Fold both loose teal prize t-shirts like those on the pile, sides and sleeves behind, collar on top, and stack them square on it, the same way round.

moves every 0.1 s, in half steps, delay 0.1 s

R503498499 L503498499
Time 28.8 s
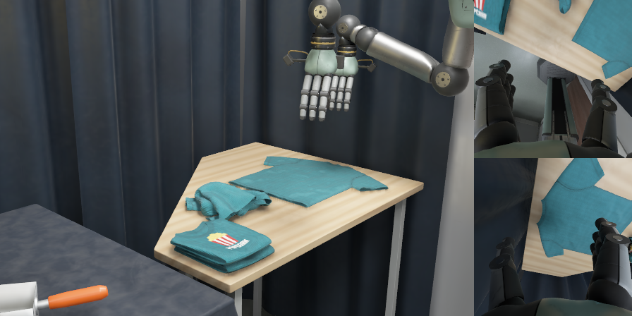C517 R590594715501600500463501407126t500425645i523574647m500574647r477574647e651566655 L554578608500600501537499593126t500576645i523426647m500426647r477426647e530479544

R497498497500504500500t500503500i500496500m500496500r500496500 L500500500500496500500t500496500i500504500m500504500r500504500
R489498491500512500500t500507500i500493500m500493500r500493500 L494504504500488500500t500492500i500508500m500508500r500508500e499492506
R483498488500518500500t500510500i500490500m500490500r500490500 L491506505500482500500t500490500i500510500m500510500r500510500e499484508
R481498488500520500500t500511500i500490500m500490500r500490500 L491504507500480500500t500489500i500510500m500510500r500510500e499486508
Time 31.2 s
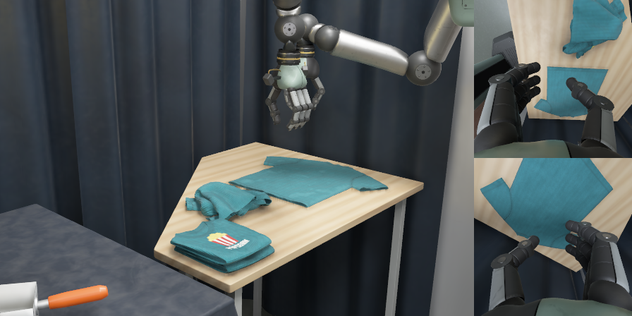C517 R552593694501600501400500508039t500471644i523527646m500527646r477527646e635560668 L535590623500600500425500566043t500532645i523471647m500471647r477471647e531489555

R477498483499526502500 L488506508501476503500
R479496484500524500500 L488506508501476503500
R480496485500522500500 L491506507500478500500
R480498487500520500500 L491504507500480500500
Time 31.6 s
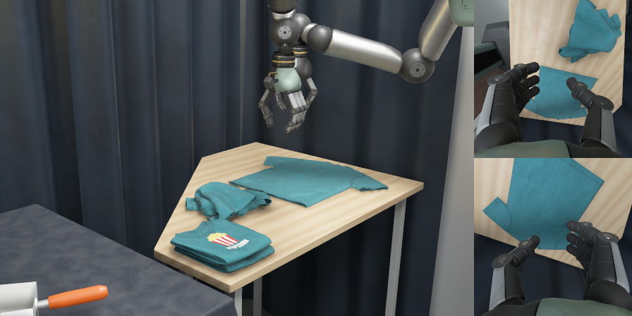C517 R547593690500600500404500526044t500468645i523530646m500530646r477530646e631559669 L532591625500600500414500552044t500532645i523470647m500470647r477470647e532492557

R481498488499520502500 L491504507500482500500
R483498488499520502500 L491504505500482500500
R489496491500514500500 L495502502500486500500
R496496494 L500500500
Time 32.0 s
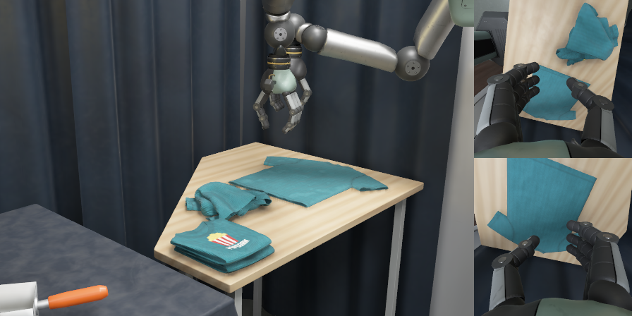C517 R543592688500600500408500539044t500468645i523530646m500530646r477530646e627557669 L529593626500600500408501540045t500532645i523470647m500470647r477470647e533493558

hold
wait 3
R503498499
R503498497 L503498499
hold
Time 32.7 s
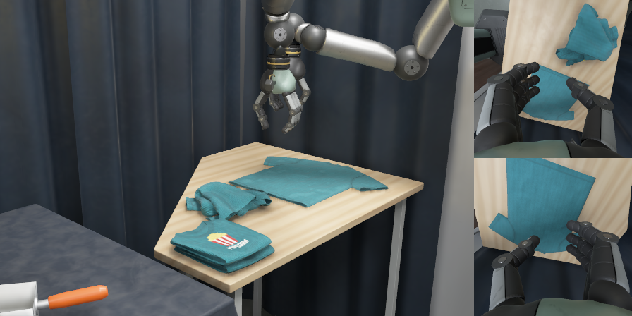C517 R543592688500600500408500540044t500468645i523530646m500530646r477530646e627557669 L529593626500600500408500540045t500532645i523470647m500470647r477470647e533493558

hold
hold
B503502495
B512506483
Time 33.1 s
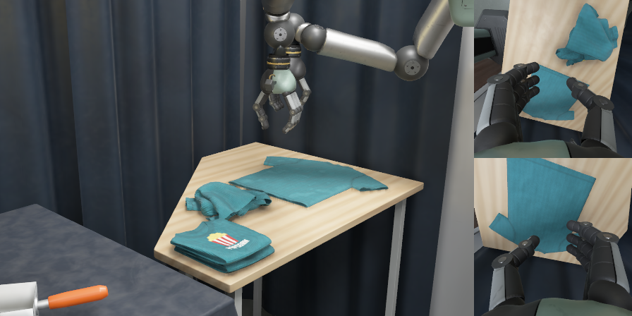C517 R543592688500600500408500540044t500468645i523530646m500530646r477530646e627557669 L529592627500600500408500540045t500532645i523470647m500470647r477470647e532493559

R500498500 B523511468
L496502500500500500500 B534516453
B541519443
B544521439
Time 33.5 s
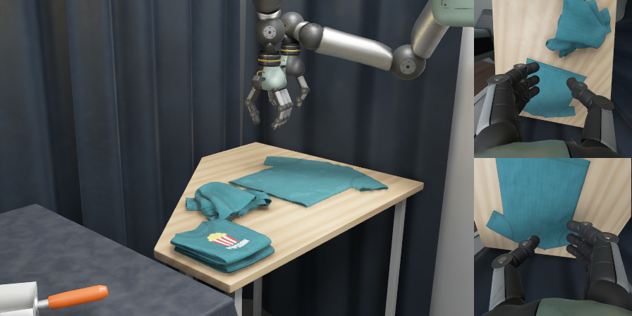C517 R542592702500600500415500552044t500468645i523530646m500530646r477530646e622557671 L520592643500600500415500552045t500532645i523470647m500470647r477470647e514493575

B544521439
B541519443
B534515451
B525511463
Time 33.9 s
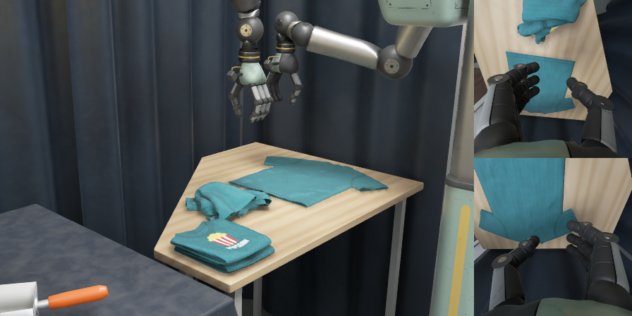C517 R543592719500600500425500566044t500468645i523530646m500530646r477530646e618557675 L511593664500600500425500566045t500532645i523470647m500470647r477470647e493493599

L505496498 B513507480
hold
hold
hold
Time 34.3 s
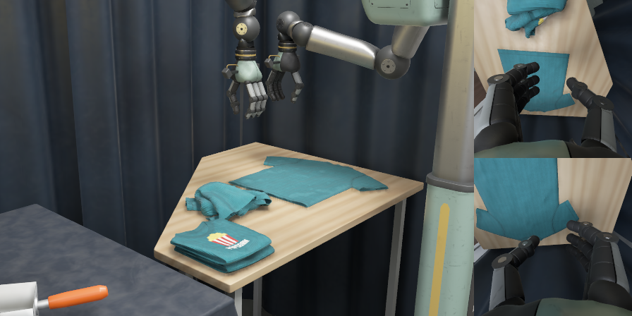C517 R544592722500600500427500569044t500468645i523530646m500530646r477530646e617558676 L510592669500600500427500569045t500532645i523470647m500470647r477470647e490493604

hold
hold
hold
hold
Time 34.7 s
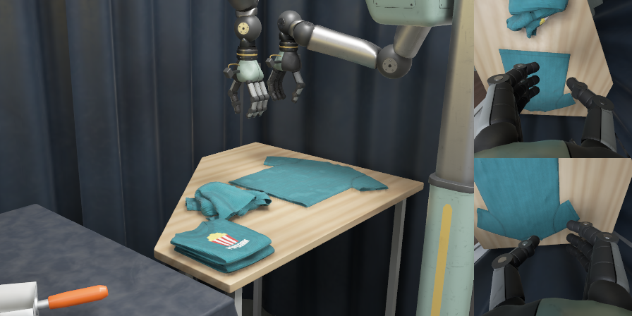C517 R544592722500600500427500569044t500468645i523530646m500530646r477530646e617557676 L510593669500600500427500569045t500532645i523470647m500470647r477470647e490493604

hold
hold
R503498497
R501502498 L501502498
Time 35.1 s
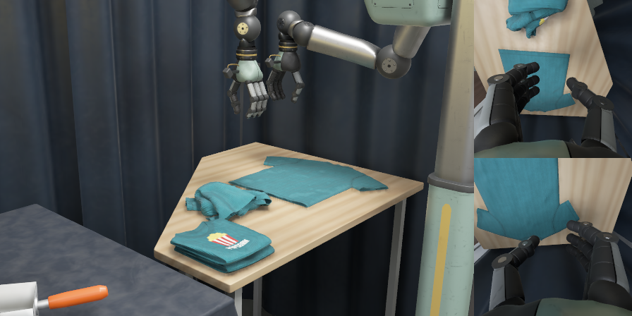C517 R544592722500600500427500569044t500468645i523530646m500530646r477530646e617557676 L510592669500600500427500569045t500532645i523470647m500470647r477470647e490493604

R500512500e493510501 L500512500e503514503
R500524500e495526502 L501526498e501528503
R501536498e495538502 L501538498e501540503
R501546498e496542498 L501548498e503548503
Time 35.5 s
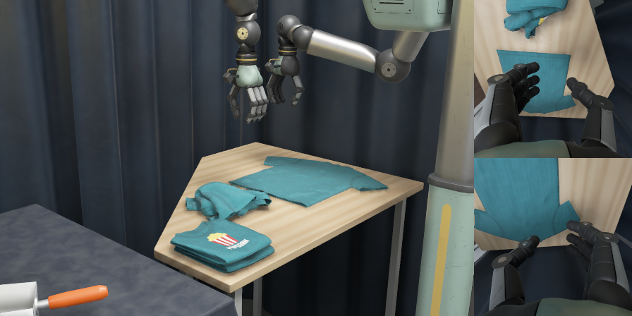C517 R544598722500600500427500569044t500468645i523530646m500530646r477530646e617563676 L510598669500600500427500569045t500532645i523470647m500470647r477470647e490498604

R503550497e497542497 L503550497e503550503
R503544497e496540498 L503542497e503544503
R501540498e496538500 L501538498e503542503
R501538498e495538502 L501538498e501542503
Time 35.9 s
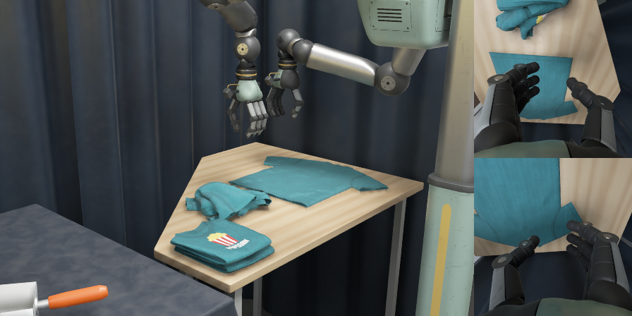C517 R544609722500600500427500569044t500468645i523530646m500530646r477530646e617572675 L510609669500600500427500569045t500532645i523470647m500470647r477470647e490508604

R501536498e495538502 L501536498e501540503
R501534498e495538502 L501536498e501538503
R501536498e495538502 L501538498e501540503
R501538498e495538502 L503538499e501542503
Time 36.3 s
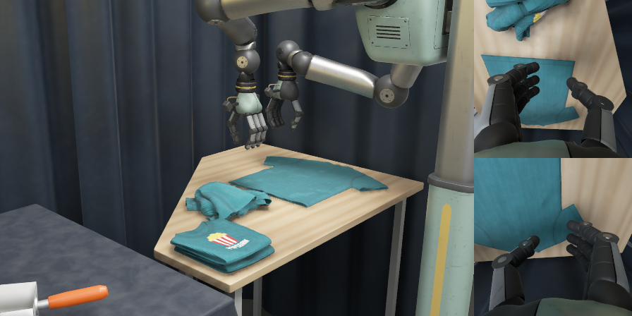C517 R544617722500600500427500569044t500468645i523530646m500530646r477530646e617581675 L510618669500600500427500569045t500532645i523470647m500470647r477470647e490517604

R503532499e494538504 L503532499e501538503
R503520499e496530505 L502520496e499528502
Re494514504
hold
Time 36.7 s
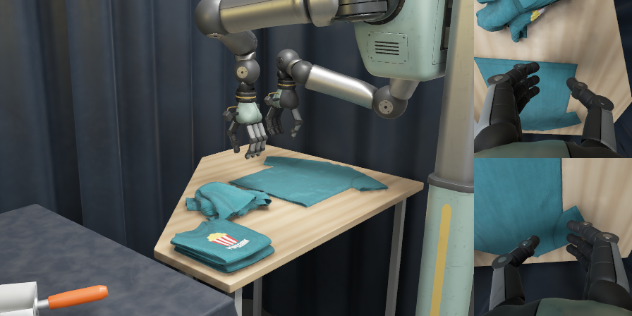C517 R544622722500600500427500569044t500468645i523530646m500530646r477530646e617588676 L510622669500600500427500569045t500532645i523470647m500470647r477470647e490523604

hold
R501500498 L503500499
hold
R499502502500498500500t500502500i500498500m500498500r500498500 L501502503t500497500i500503500m500503500r500503500
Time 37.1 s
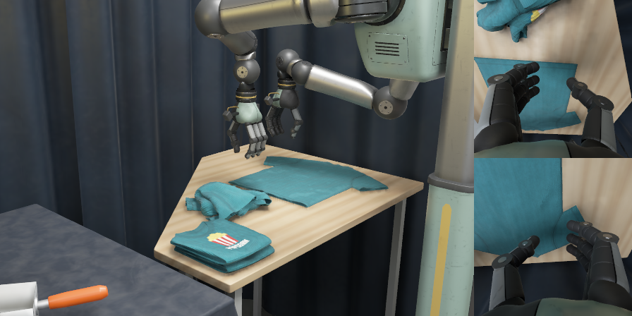C517 R544622722500600500427500569044t500468645i523530646m500530646r477530646e617587676 L510622669500600500427500569045t500532645i523470647m500470647r477470647e490523604

R495506515500490500500t500501500i500499500m500499500r500499500 L498510514t500498500i500501500m500501500r500501500
R491512526500482500500t500509498i500496499m500496499r500496499 L498516525t500491498i500505499m500505499r500505499
R488518534500478500500t500501500i500499500m500499500r500499500 L499522532t500498500i500502500m500502500r500502500
R486524537502476501500t500503500i500498500m500498500r500498500 L498526534t500495499i500503500m500503500r500503500
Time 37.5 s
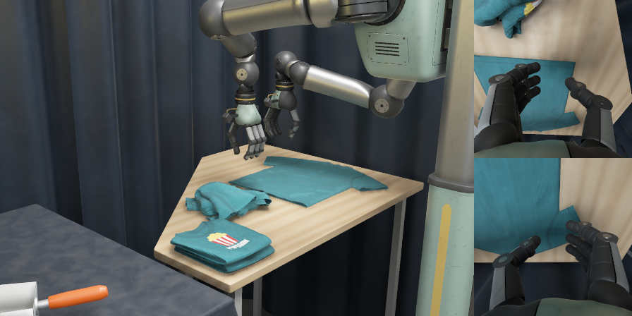C517 R542625728500600500420501560038t500473644i523528646m500528646r477528646e613586676 L510626674500600500427500569036t500527644i523473646m500473646r477473646e493525609

R488530538502472501500t500511497i500494499m500494499r500494499 L498530534t500501500i500499500m500499500r500499500
R489534535502468501500t500500501i500499501m500499501r500499501 L499534532i500501500m500501500r500501500
R489538530500466500500t500503500i500498500m500498500r500498500 L499540528t500501501
R491542525500466500500t500495502i500501501m500501501r500501501 L498542521
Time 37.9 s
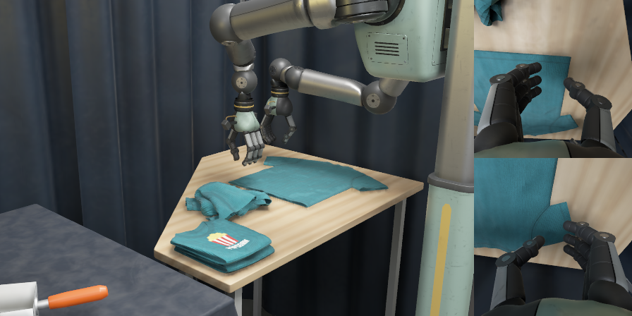C517 R539633736501600500408501539032t500476644i523526646m500526646r477526646e608583678 L509634682500600500427500569036t500527644i523474646m500474646r477474646e500529616

R494542513501468503500 L500542511
R498540506501474503500 L500540504
R500540500502486501500 L501540498
R501538498 L501536498
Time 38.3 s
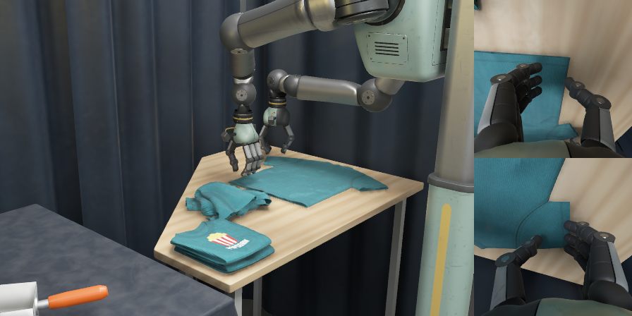C517 R538643738500600500402500521035t500473645i523526647m500526647r477526647e606582678 L509643684500600500427500569036t500528645i523474646m500474646r477474646e505535619

R503538499 L501534498
R503530499 L501526498
R501514498 L502512496
L502502496
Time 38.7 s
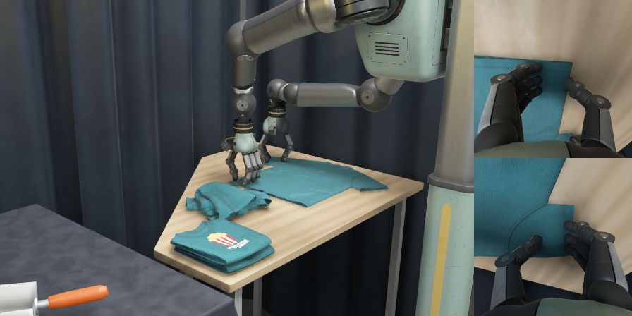C517 R538648739500600500402500521036t500472645i523526647m500526647r477526647e606582678 L509649684500600500427500569035t500527645i523474646m500474646r477475646e508538620

hold
Rm500501500r500501500 Lr500499501
R503506497i500501500 L501504498i500499501m500499501
R503510497 L501508498
R503514497 L501510498r500499501
